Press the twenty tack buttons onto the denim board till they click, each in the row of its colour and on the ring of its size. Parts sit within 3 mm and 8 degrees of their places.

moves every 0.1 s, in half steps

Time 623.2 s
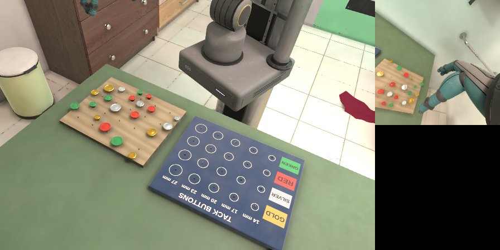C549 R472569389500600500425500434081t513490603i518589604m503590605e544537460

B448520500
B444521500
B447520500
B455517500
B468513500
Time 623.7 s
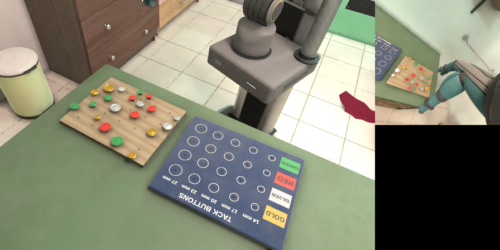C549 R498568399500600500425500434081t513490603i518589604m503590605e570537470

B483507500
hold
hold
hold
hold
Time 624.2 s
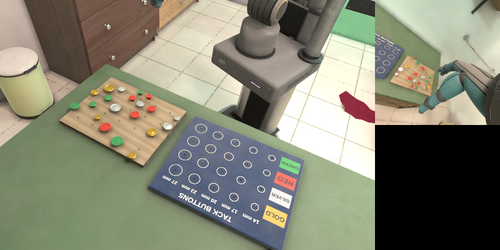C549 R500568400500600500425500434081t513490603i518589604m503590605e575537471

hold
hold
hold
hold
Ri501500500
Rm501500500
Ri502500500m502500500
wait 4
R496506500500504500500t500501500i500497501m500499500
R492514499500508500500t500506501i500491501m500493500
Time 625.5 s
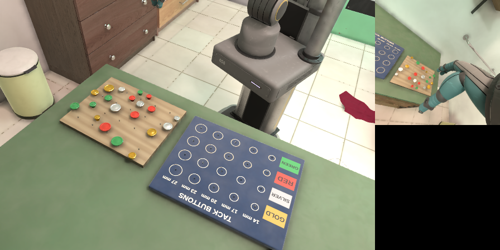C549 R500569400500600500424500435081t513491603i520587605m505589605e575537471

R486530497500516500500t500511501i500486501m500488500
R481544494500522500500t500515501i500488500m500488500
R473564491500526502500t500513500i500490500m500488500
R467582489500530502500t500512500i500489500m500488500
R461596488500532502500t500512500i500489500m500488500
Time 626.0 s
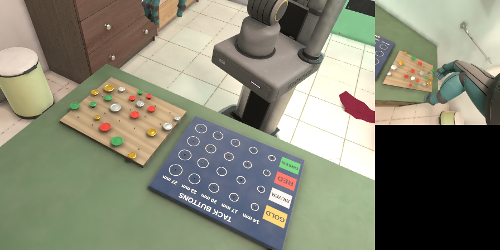C549 R495581398499600500414499449047t513509605i520568606m505570605e573537469

R459604486498532502500t500512500i500489500m500488500
R455608485498532502500t500511500i500494500m500488500
R455610485500532502500t500505500i500494500m500495500
R455612485500532502500t500503500i500496500m500495500
R457610486500532502500t500504499i500496499m500497499
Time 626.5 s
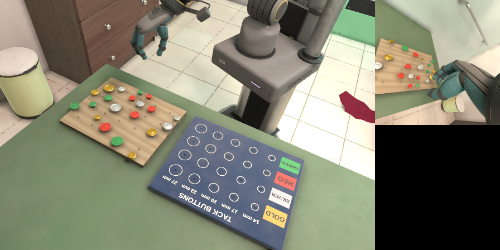C549 R486605395498600500404498471024t513520605i520557606m505557605e565538461

R459604486498532502500t501518495i499490498m500490497
R463594486498530502500t500503499i500498499m500498499
R471578489498528502500t500497501i500502501m500502501
R479562494500524502500
R486544497500518502500
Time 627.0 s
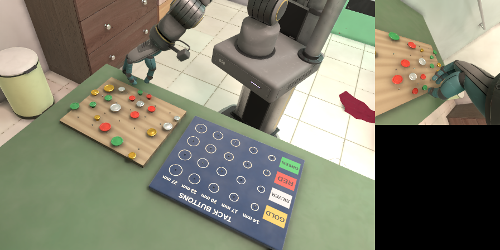C549 R480623393497600500400497492019t513524604i520556606m505556605e556542450

R492530499500512502500
R496516500
hold
hold
hold
R498510502
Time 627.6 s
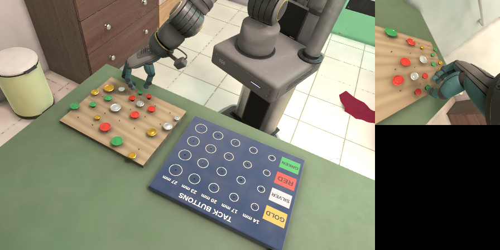C549 R479626392496600500400496496021t513523604i520556606m505556605e555544447

R498518502
R498526502
R500524502
R500520502
R500514500
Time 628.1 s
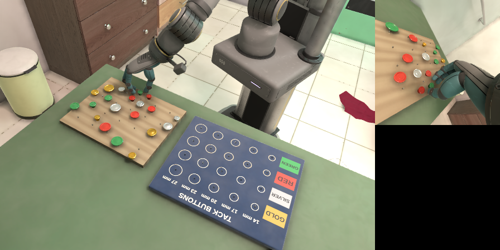C549 R479630393496600500400496496021t513523604i520556606m505556605e554545445

R498508500
hold
hold
Rt500503500i500496500m500497500
Rt500505500i500494500m500495500
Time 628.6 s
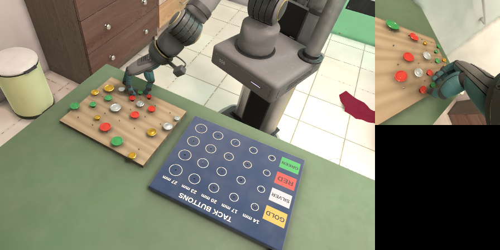C549 R479631393496600500400496496018t513524605i520554606m505555605e553545445

Rt500505500i500493500m500495500
Rt500505500i500493499m500495500
Rt500505500i500493499m500495500
Rt500499500i500498500m500495500
Rm500494500
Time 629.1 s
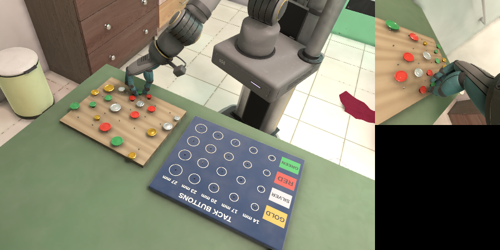C549 R479631393496600500400496496009t512526605i520548606m505548606e553545445

Rt501506499i499497499m500499499
Rt501509498i499496499
hold
Rt500507498m500499499
Ri499495498m500497499
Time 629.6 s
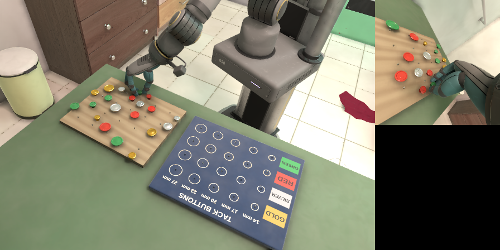C549 R479631393496600500400496496007t512528605i520548606m505549605e553545445

hold
hold
R500492500
R500482500
R506466497500494500500
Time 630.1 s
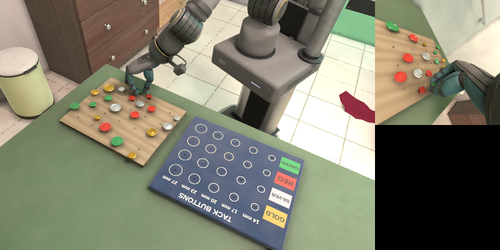C549 R479630392496600500400496496007t512528605i520548606m505548605e554545445

R517454490500486500500
R543452476500476500500
R568458459500468500500
R592474443500462498500
R605486436500460498500
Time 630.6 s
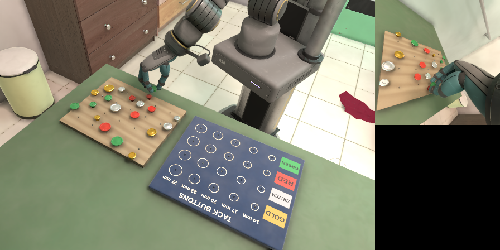C549 R491621385496600499403496475007t512528605i520548606m505548605e559541451

R613496431500460498500
R616498429500460500500t502506499
R616500429500458500500
R613500431500458500500
R615500431500458498500
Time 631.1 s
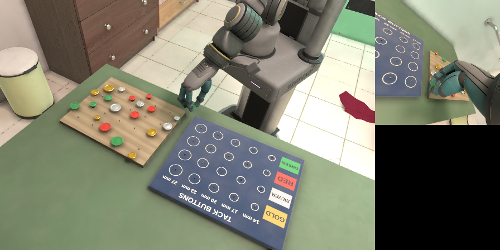C549 R516621370497600499415496447007t512528605i520548606m505548605e564540452

R615500431500458498500
R616500429498458498500
R613498431498460500500
R613500431498460500500
R613500431500460500500
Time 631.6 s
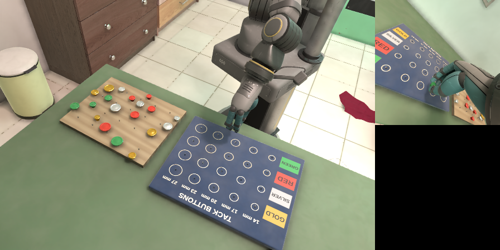C549 R541621355497600497435496424007t512528605i520548606m505548605e567541448

R605504434500458498500
R594508441500458498500
R575518453500462498500
R558524466498470500500
R536526480498478500500
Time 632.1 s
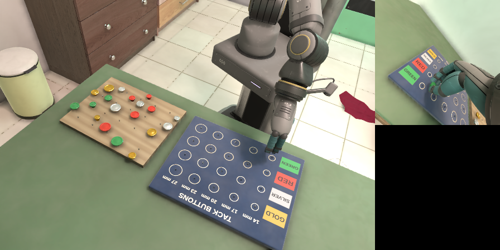C549 R559624343498600497458497409007t512528605i520548606m505548605e567544441

R519524490498484500500
R504516496
hold
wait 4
R498498502
R496498502
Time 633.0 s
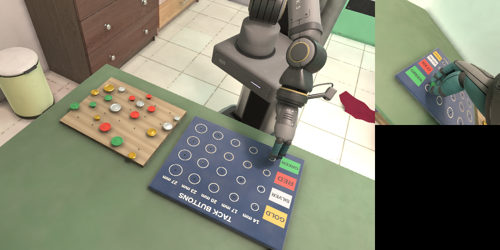C549 R561627342499600497463496407007t512528605i520548606m505548605e566545439

hold
hold
R498498502
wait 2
R500504500
R500510500
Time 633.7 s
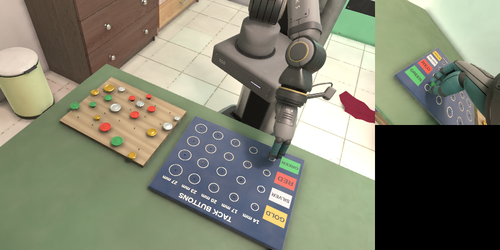C549 R561627343499600497463496407007t512528605i520548606m505548605e566545439

R500514502
R500514502
R500512502
R498510502
Rt502507498i500497499m500498499
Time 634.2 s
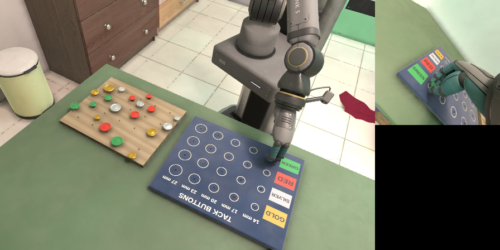C549 R561630343499600497463496407007t512528605i520548606m505548605e566545438

hold
hold
R500498500t501505498i499497499m500499499
R500496500t500501500i499499500m500499500
R500492500t500499500i499500500m500501500
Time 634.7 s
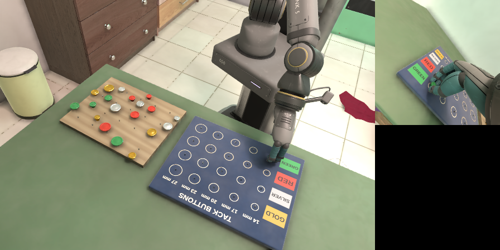C549 R561630343499600497463496407009t513527605i520548606m506549606e566545438

R498488500t500499500i500501500m500501500
R498482500t500498500i500502500m500502500
R494480497t500498500i500503500m500503500
R491482489t500495500i500507500m500506500
R486486480t500492500i500510500m500509500
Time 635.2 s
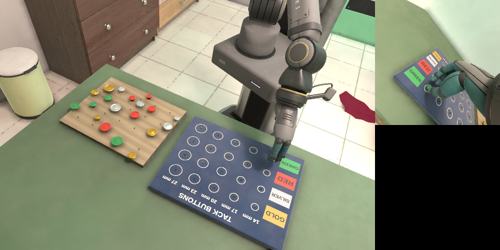C549 R560627341499600496463496407018t513523605i520554606m506553605e566545439

R482496476t500494500
R484504478t500497499i500504499
R489510485
R495516493
R498518498
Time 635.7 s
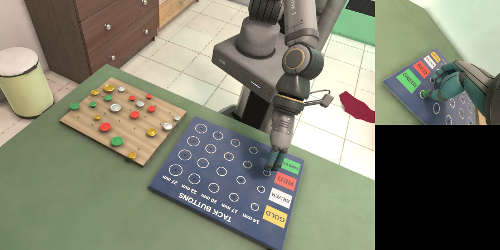C549 R558628338499600496463496407028t512519604i520559605m506559606e564547435

R498522502
R498528502
R498532502t501500501
hold
hold
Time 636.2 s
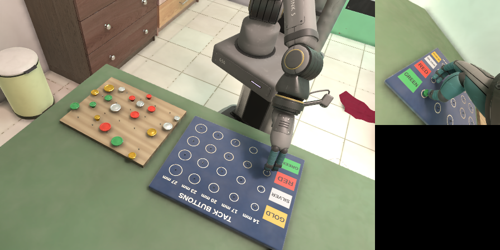C549 R558629338499600496463496407027t511520603i520559605m506559606e564548435

R496530500t502499502
Rt503498502
hold
R496528500
R496510500t503497502
R494488499t502500501i500498500m500498499
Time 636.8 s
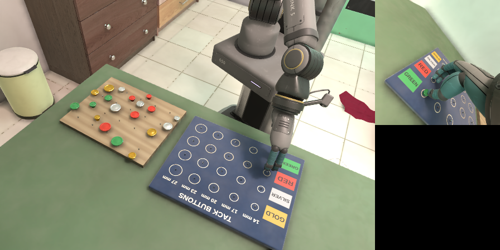C549 R558628338499600497463497407026t512521604i520559605m506559606e564548435

R492474499t502501500i499498500m500497499
R488464503t501504499i499497500m500497499
R469462513498506500500t500500499i500499500m500500501
R443468522500512500500t499499500
R414478534500520500500m500501500
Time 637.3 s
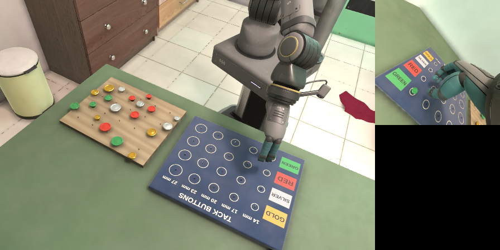C549 R552622340499600497459497409023t513521604i520557605m506558606e563546438

R393486542500524500500
R379494546500528500500
R373498547500532500500
R370500549500532500500
R372500549500532500500
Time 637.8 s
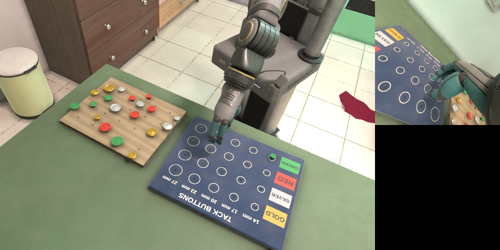C549 R526621350498600497440497420024t513521604i520557605m506558605e560544443

R372500551500532500500
R372500549500534500500
R372498549500534500500
R372500549500532500500e464512500
R372500549500532502500e460516498
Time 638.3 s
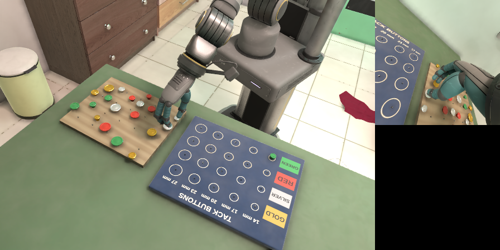C549 R499621360498600498423497436024t513521604i520557605m506558605e554545444

R372500549500532502500
R372500549502532502500
R372500549500532500500
R372500549500532500500
R375500548500532500500
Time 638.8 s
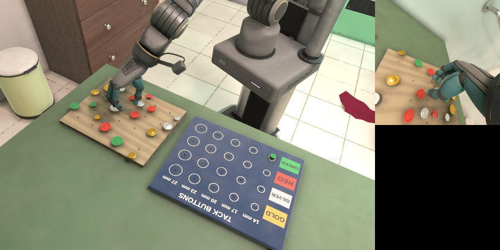C549 R472621371497600498410497457024t513521604i520557605m506558605e545550443

R383502545500532500500
R395506542500532502500
R412512533500528502500
R431518527500524502500
R456522518500518500500
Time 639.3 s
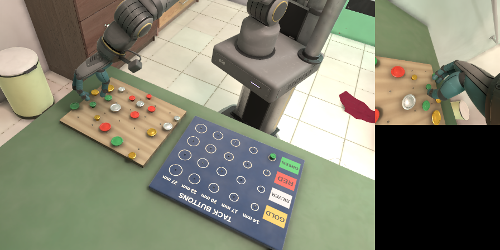C549 R452623379497600499403497477024t513521604i520557605m506558605e535559439

R477522510500512500500
R492514503
hold
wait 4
R502500500
hold
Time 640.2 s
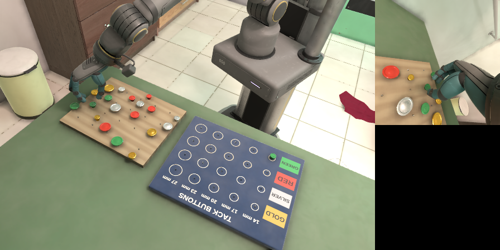C549 R450626379497600499402497480024t513521604i520557605m506558605e534561438

hold
hold
R498510502
R498518502
R500526502
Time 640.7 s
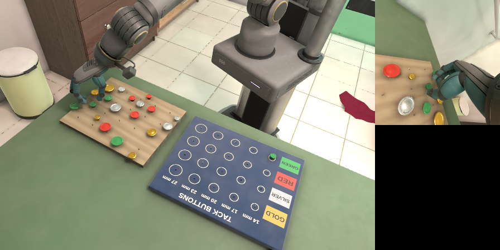C549 R450628379497600499402497480024t513521604i520557605m506558605e534562438

R500524500
R500520500
R500514500
hold
hold
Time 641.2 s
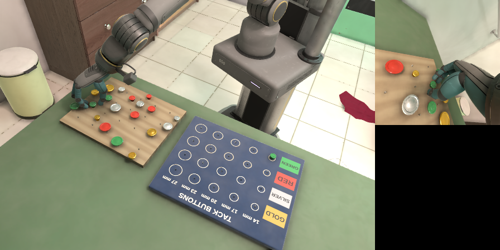C549 R450631379497600499402497480024t513521604i520557605m506558605e533563437

hold
Rt500503500i500498500m500498500
Rt500505500i500496500m500496500
Ri500496500m500496500
Rt500504500i500495500m500496500
Rt500504500i500495500m500496500
Rt500504500i500495500m500496500
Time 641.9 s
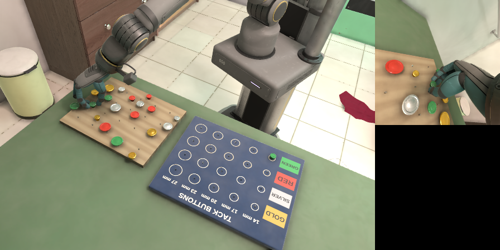C549 R450631379497600499402497480013t513526604i520552605m506552605e533563437

Rt500499500i499500500m500496500
Rm500495500
Rt501505499i499497499m500499500
Rt501508498i500496499
Rt500507498m500501499
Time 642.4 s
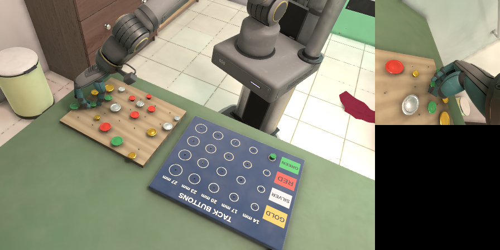C549 R450631379497600499402497480011t513526605i520551605m506550606e533563437

Rt500505499
Rm499499499
hold
hold
R500492500
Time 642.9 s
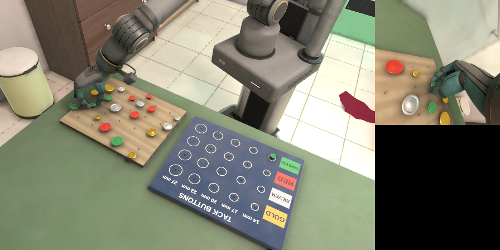C549 R450631379497600499402497480011t512527605i520551606m505551605e533563437

R500484500
R506466499500496500500
R519454496500490500500
R546450486500484500500
R574458479500478500500
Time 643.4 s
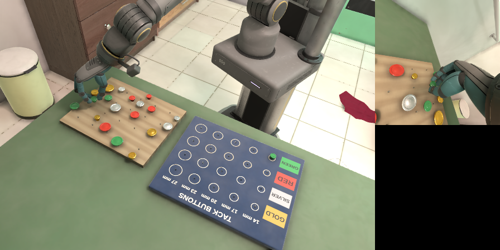C549 R453624378497600499403497476011t512527605i520551606m505551605e536559439

R602474468500474500500
R616486463500472500500
R624496462500472500500
R626498462500472500500
R626498462500470500500
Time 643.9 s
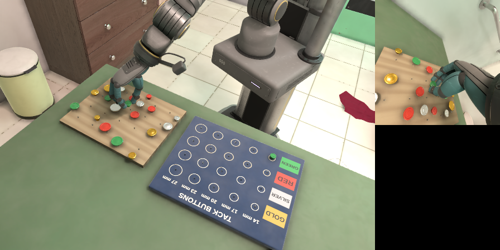C549 R477621371496600498410496457011t512527605i520551606m505551605e548549443

R627498460500470498500
R627500460500470498500
R627500460500472498500
R624500462500472498500
R624500462500472500500
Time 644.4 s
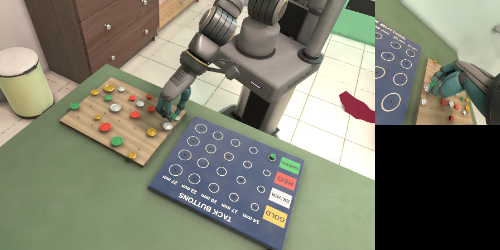C549 R505621362497600498421496438011t512527605i520551606m505551605e558544446

R624500462500472500500
R625500460500472500500
R627500460500470498500
R622500462500470498500
R616504465500470498500
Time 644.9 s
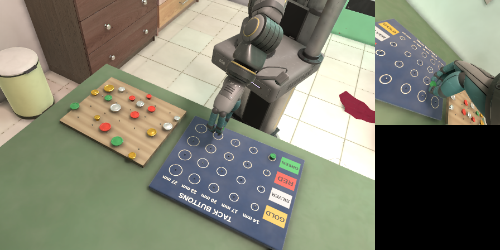C549 R532621354497600497436496423011t512527605i520551606m505551605e564542446

R604510468500472500500e507502491
R585518474500474500500t502505499i499496499m501499500
R562524480500478500500
R539526488500484498500
R519524494500490498500
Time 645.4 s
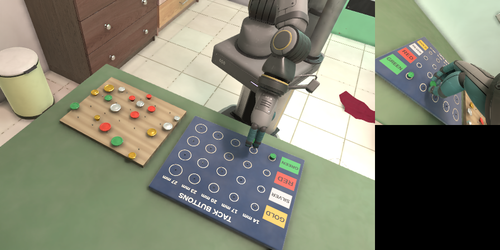C549 R550625348498600497451496413011t513527605i520551606m506551605e565543443

R506516499
hold
hold
hold
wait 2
R496498502
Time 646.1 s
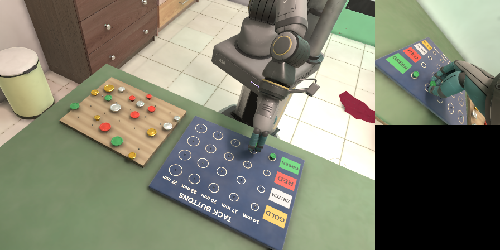C549 R551627348499600497453497412011t513527605i520551606m506551605e565543443

hold
hold
hold
R498504500
R498510502
R498514502
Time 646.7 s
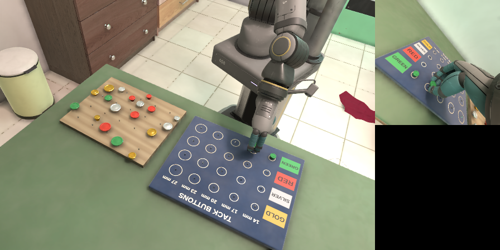C549 R550628348499600497453497412011t513527605i520551606m506551605e565543442

R500514502
R500512502
R498508502
R498504502
hold
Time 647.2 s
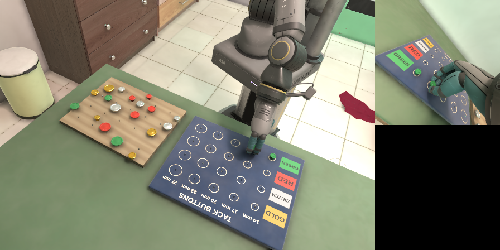C549 R550630348499600497453497412011t513527605i520551606m506551605e565544441

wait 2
Rt500502500i500498500
R498496500t501500500i500499500m500499500
R498492500t500499500i500501500m500501500
R498488500t500498500i500502500m500502500
R498482500t500498500i500503500m500503500
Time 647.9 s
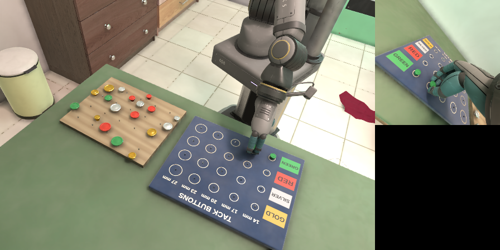C549 R550629348499600497453497412014t513525605i521552606m506551605e565544442

R496480498t500497500i500503500m500504500
R489482489t500494500i500507500m500507500
R484490480i500506499
R482498476
R482504478
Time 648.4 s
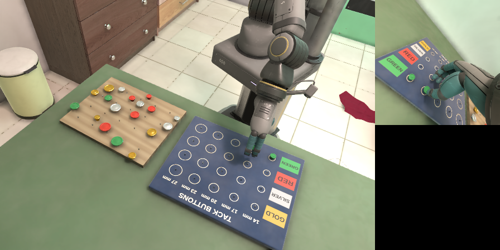C549 R548627345499600497453497412027t513519605i521559605m506559605e563544441

R487510487
R493514493
R498520498
R500522500t500500499
R500528502
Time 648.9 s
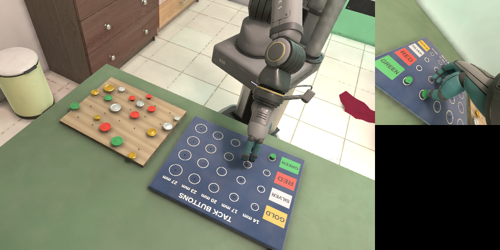C549 R547628343499600497453497412028t512519604i521560605m506559605e562546438

R498532502
R496532502t502500501
hold
R494530499500500502500t503499502
hold
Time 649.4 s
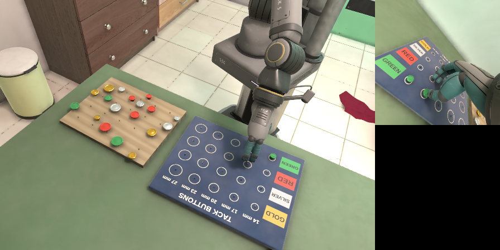C549 R547629344499600497454497411027t512520603i521560605m506559605e562546438

hold
R496508500
R494488499i499499500
R492474499t501500501m499498500
R485462505t500502500i499498500
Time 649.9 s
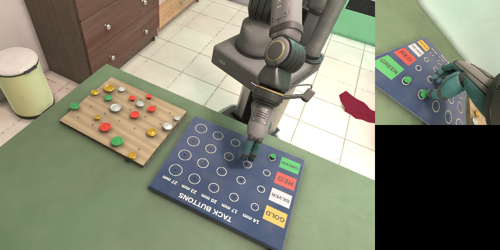C549 R547626343499600498453497412026t513520605i520559605m505558605e562546439

R466460517498502502500t499500500i500500501m500501500
R441468528498506500500m500501500
R413478542500508500500t500499500
R390488551500512500500
R375494560500514500500i500500499
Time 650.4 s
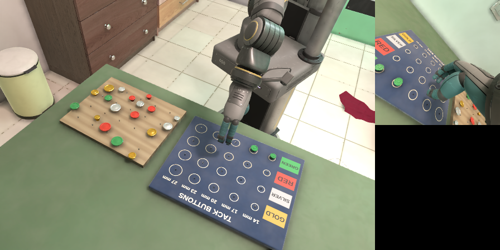C549 R531621351498600497449496414027t513520605i520559606m505559605e560543445

R371498563500514500500
R369498563500514500500
R369500563500514500500
R369500561500516500500
R369500563500516500500
